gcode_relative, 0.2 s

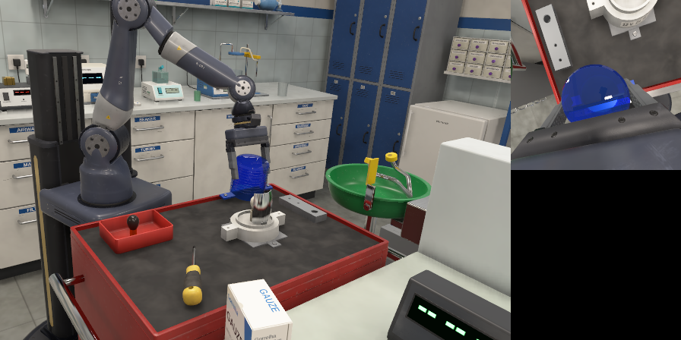R 436 190 964, 30 -10 -95, -29 -96 1, 96. Camera 1087 -727 1358, -54 78 -33, 81 59 7

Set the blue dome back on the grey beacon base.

G91 G1 X-0.8 Y0.4 Z7.2 A0.1 B-0.2 C0.0 S92.1
